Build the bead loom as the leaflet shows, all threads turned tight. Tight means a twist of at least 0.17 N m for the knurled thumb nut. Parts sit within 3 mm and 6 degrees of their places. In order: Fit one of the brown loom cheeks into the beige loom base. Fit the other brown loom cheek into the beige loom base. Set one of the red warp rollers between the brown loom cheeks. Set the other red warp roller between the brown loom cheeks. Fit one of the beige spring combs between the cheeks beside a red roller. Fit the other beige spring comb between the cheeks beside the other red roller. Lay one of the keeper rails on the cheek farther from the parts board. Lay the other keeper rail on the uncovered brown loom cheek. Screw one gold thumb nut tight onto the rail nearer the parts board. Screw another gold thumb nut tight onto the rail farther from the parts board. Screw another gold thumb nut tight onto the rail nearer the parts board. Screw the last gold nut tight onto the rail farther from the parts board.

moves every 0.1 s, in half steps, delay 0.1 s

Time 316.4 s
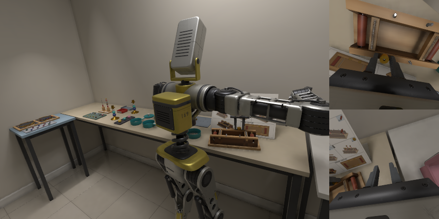C518 R661596455545570555578500437029e600554362 L605628503500600500401500515033e547570545

L500500500500406500500
L500500500500436500481
L500500498500466500500
hold
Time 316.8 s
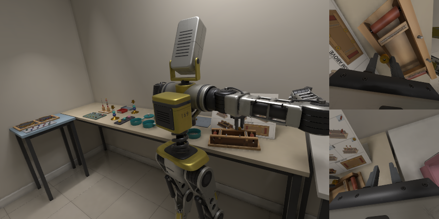C518 R661596455545570555578500437029e600554362 L605628503500600500409500458029e546573545

hold
L500500500500510500500
L500500500500548500500
L500502500500590500500e501486504
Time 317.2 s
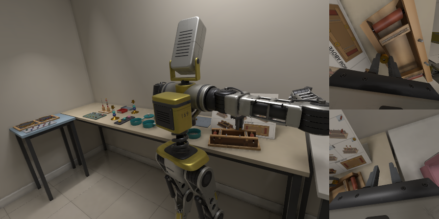C518 R661596455545570555578500437029e600554362 L605628503500600501409500460022e546573545

L500502500500612500500
L500502500500614500500
L500502500500614500500
L500502500502616500500e504484501
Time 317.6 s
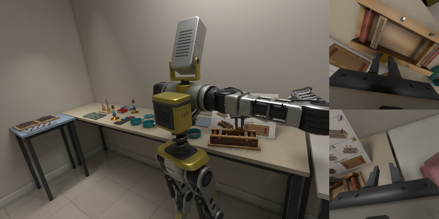C518 R661596455545570555578500437029e600554362 L605628503500600500404500529022e547570545

L500502500502616500500
L500502500502614502500
L500502500502614502500
L500502500502616500500e502488500
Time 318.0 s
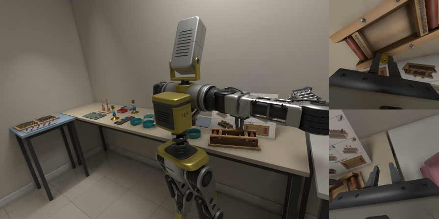C518 R661596455545570555578500437029e600554362 L605628503500600500459500591022e547568546

L500502500502616500500
L500502500502616500500
L500502500502614500500
L500502500502614500500e500490502
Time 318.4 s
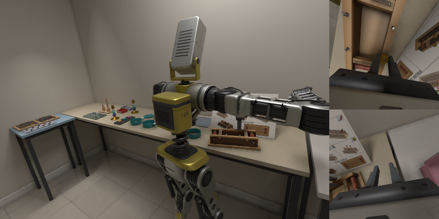C518 R661596455545570555578500437029e600554362 L605628503500600500543500590022e547566546

L500502500502616500500
L500502500502616500500
L500502500502616500500
L500502500502614500500e502490498
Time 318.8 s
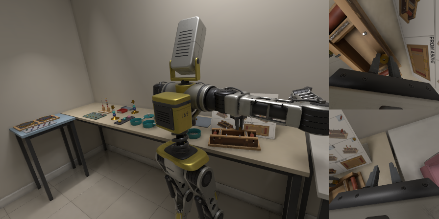C518 R661596455545570555578500437029e600554362 L605628503500600500596500527022e548565546

L500502500500614500500
L500502500500616500500
L500502500502616500500
L500502500502614500490e502492498
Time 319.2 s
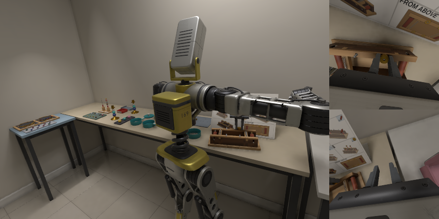C518 R661596455545570555578500437029e600554362 L605628503500600500577500436022e548563546

L500502500502614500500
L500502500502616500500
L500502500502616500500
L500502500502608500500e502494498
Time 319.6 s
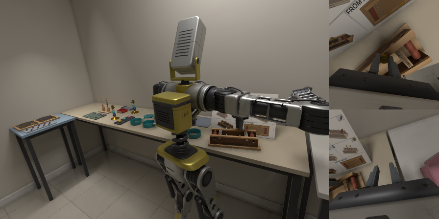C518 R661596455545570555578500437029e600554362 L605628503501600500502500400022e548562546

L500502500502568500500
hold
hold
L500502500500500500500
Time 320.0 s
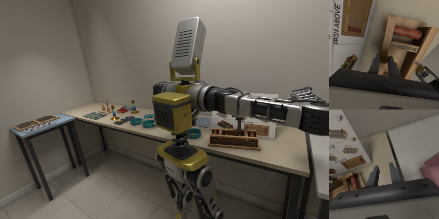C518 R661596455545570555578500437029e600554362 L605628503501600500462500408022e548562546

hold
hold
L500502500500450500511
L500502500500400500500
L500502500500380500500e500504498
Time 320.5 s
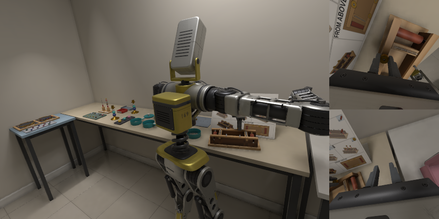C518 R661596455545570555578500437029e600554362 L605629503500600500496500400033e548563546

L500498500500378500500
L500498500500380500500
L500500500500380500500e498502502
L500500502500380498500
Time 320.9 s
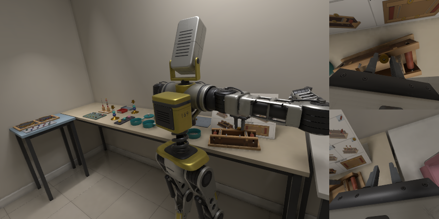C518 R661596455545570555578500437029e600554362 L605629503500600500576500435033e548563546

L500498500500380498500
L500500500498380500500e500504500
L500500500498380500500
L500500500500380500500
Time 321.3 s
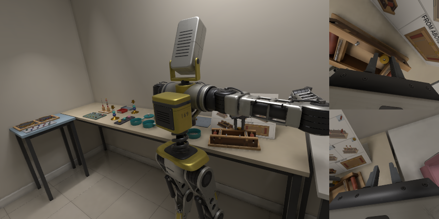C518 R661596455545570555578500437029e600554362 L605629503500600500600500508033e548564546

L500500500500380500500
L500500500500380500500e500504498
L500500500498380500500
L500500500498380500500
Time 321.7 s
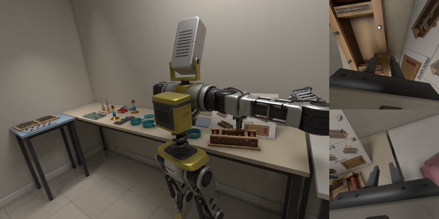C518 R661596455545570555578500437029e600554362 L605628503500600501556499583033e548566546

L500500500500380500500e498506500
L500500500500380500500
L500500500500380500500
L500500500500380500500e498508500
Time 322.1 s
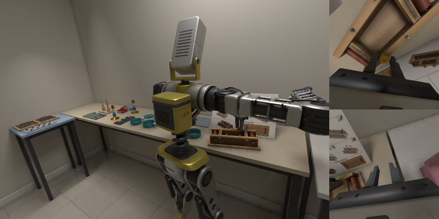C518 R661596455545570555578500437029e600554362 L605628503500600500470500596033e547567546

L500500500500380498500
L500500500500380498500
L500500500498380500500e498510500
L500500500498380500500
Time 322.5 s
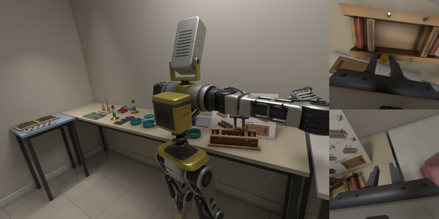C518 R661596455545570555578500437029e600554362 L605628503500600500407500536033e547570545

L500500500500384500500
L500500500500408500500
L500500500500436500481
L500500500500466500500
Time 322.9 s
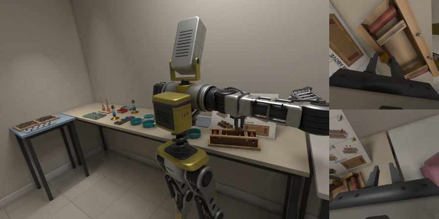C518 R661596455545570555578500437029e600554362 L605628503500600500409500458023e546573545

hold
hold
L500500500500508500500e502490502
L500500500500548500500
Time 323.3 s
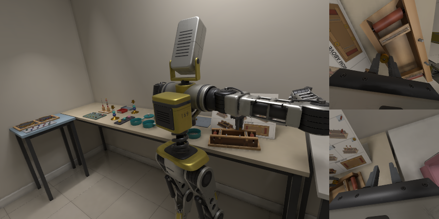C518 R661596455545570555578500437029e600554362 L605628503500600500410500456022e546572545

L500500500500590500500
L500500500500610500500
L500500498500614500500
L500500500500616500500e504482503
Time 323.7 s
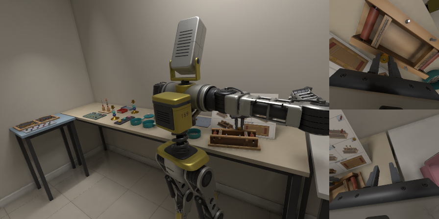C518 R661596455545570555578500437029e600554362 L605628503500600500402500518022e547571545

L500500500500616500500
L500500500502614500500
L498500500502614500500
L498500500502616500500
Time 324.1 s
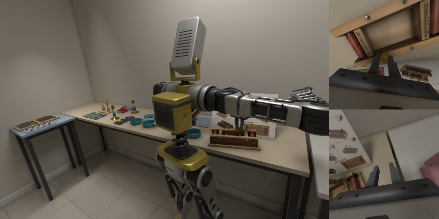C518 R661596455545570555578500437029e600554362 L605628503500600500459500591022e547568546

L498500500502616500500e502488500
L498500500502616500500
L498502500502616500500
L498502500502614500500e502488500
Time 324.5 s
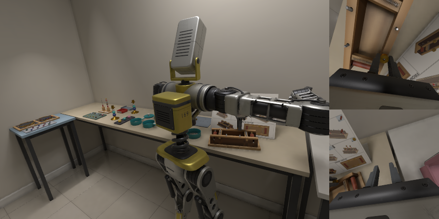C518 R661596455545570555578500437029e600554362 L605628503501600500543500590022e547566546

L500502502502614500500
L500502502502616500500
L500502502502616500500
L500502502502614500500
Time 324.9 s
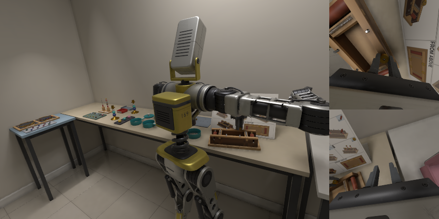C518 R661596455545570555578500437029e600554362 L605628503500600500596500527022e548565546

L500502502502614500500e505488497
L500502502502614500500
L500502502502616498500
L500502502502616500500
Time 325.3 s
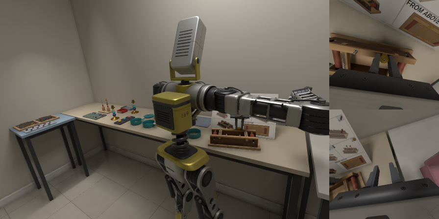C518 R661596455545570555578500437029e600554362 L605628503500600500583500445022e548563546

L500502502502614500500
L500502500502614500500e502492498
L502502500502616500500
L502502500502616500500
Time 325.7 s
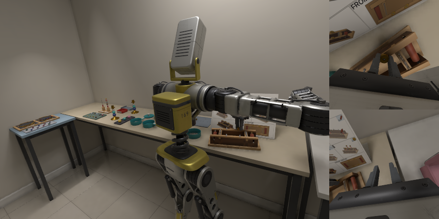C518 R661596455545570555578500437029e600554362 L605628503500600500512500401022e548562546

L502502500500608500500
L500502500500568500500
Le502492498
hold
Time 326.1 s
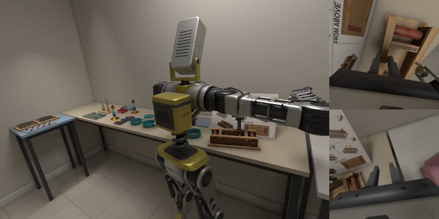C518 R661596455545570555578500437029e600554362 L605628503500600500462500408022e548562546

hold
L500502500500450500511
L500502500500400500500
L502500500500380498500
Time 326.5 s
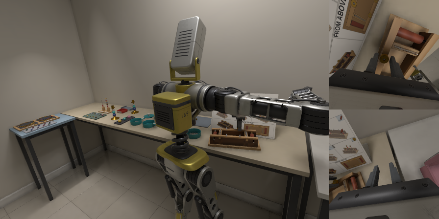C518 R661596455545570555578500437029e600554362 L605629503500600500497500400033e548562546

L502498500500380498500e500502500
L500500498498380500500
L500500500498380500500
L500500500500380500500e500504498
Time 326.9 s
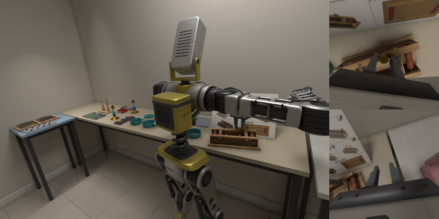C518 R661596455545570555578500437029e600554362 L605629503500600500576500435033e548564546

L500500500500380500500
L500500500500380500500e498500502
L500500500500380500500
L500500500500380500500
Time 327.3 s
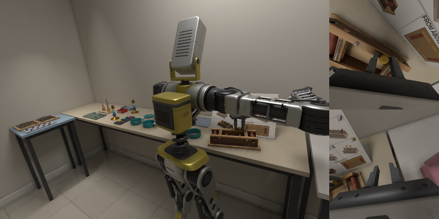C518 R661596455545570555578500437029e600554362 L605629503500600501598500519033e548564546

L500500498498380500500
L500500500500380500500e498506500
L500500500500380500500
L500500500500380500500e498502502
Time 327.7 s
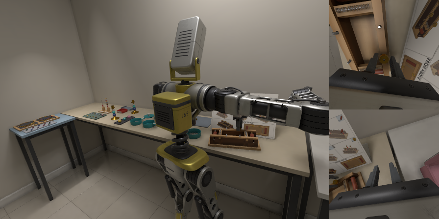C518 R661596455545570555578500437029e600554362 L605629503500600501556500583033e548566546

L498500500500380500500
L500500500500380498500
L500500500498380498500
L500500500498380500500e498510500
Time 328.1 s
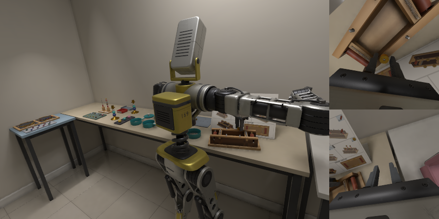C518 R661596455545570555578500437029e600554362 L605629503500600500460500591033e547568546

L500500500500384500500
L500500500500396500500
L500500500498414500481e500504500
L500500500500448500500
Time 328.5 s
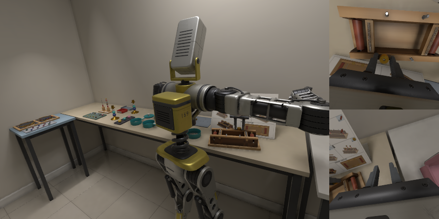C518 R661596455545570555578500437029e600554362 L605629503500600500410500544033e547570545

L500500500
hold
L500500500500510500500
L500500500500550500500
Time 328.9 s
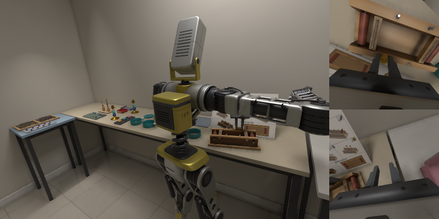C518 R661596455545570555578500437029e600554362 L605629503500600500405500532022e547570545

L500500500500594500500
L500500500500614500500
L500500500500618500500e504486501
L500500500502620500500
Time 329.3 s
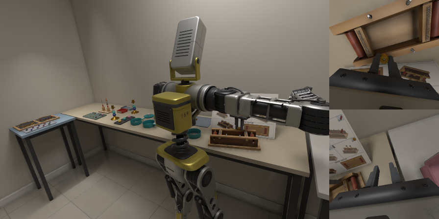C518 R661596455545570555578500437029e600554362 L605629503500600500455500589022e547568546

L500500500502620500500
L500500500502620500500
L500500500502620500500e502488500
L500500500502620500500
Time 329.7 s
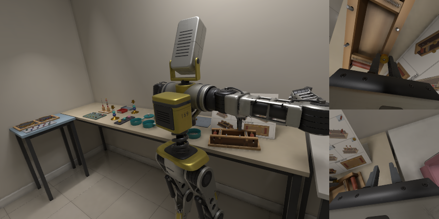C518 R661596455545570555578500437029e600554362 L605629503500600500542500591022e547566546

L500500500502620500500
L500500500502620500500
L500500500502620500500e502490498
L500500500502618500500
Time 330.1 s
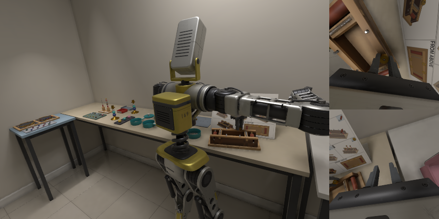C518 R661596455545570555578500437029e600554362 L605629503500600500597500524022e548565546

L500500500500618500500
L500500500500620500500e502492500
L500500500500612500500
L500500500502572500500
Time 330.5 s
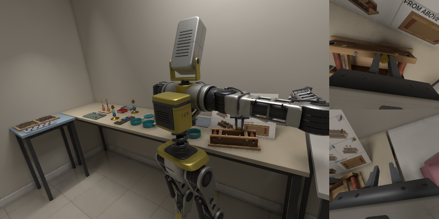C518 R661596455545570555578500437029e600554362 L605629503500600500582500443022e548563546

hold
L500500500500506500500
hold
L500500500500502500513
hold
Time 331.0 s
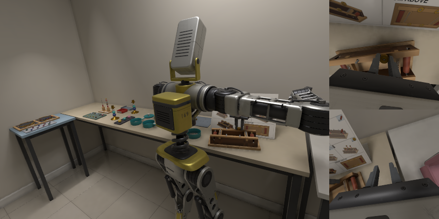C518 R661596455545570555578500437029e600554362 L605629503500600501575500434023e548563546

hold
hold
L500498500
L500480500
L500456502
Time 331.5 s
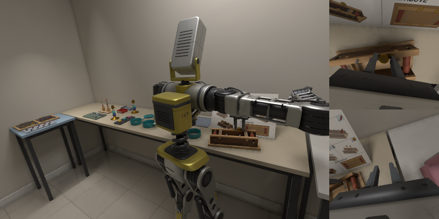C518 R661596455545570555578500437029e600554362 L605628503500600501574500433036e548562546

L498432502500498500500
L493416505500494500505e495450513
L478428518500482500500
L461452533500466500500
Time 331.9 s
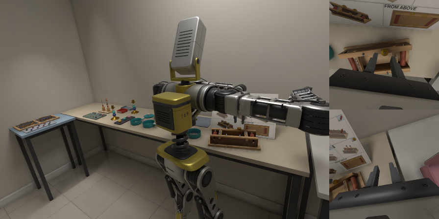C518 R661596455545570555578500437029e600554362 L605615504500600501576500435039e548556548

L439482551498448500500
L421504566498434500500
L414518572500426502500
L411522574500424502500e414504572
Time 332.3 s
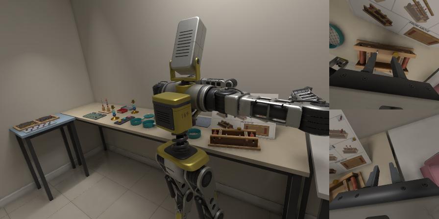C518 R661596455545570555578500437029e600554362 L592609514501600501594499466041e537553561

L409524575500422502500
L409524577500422500500
L409524575500422500500
L411524576500422502500
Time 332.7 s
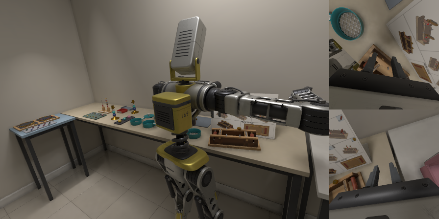C518 R661596455545570555578500437029e600554362 L570615532501600501595499530041e510555578

L416524579498422502500
L430524584500422500500
L456524595500422500500e414500509
L480524606500424502500
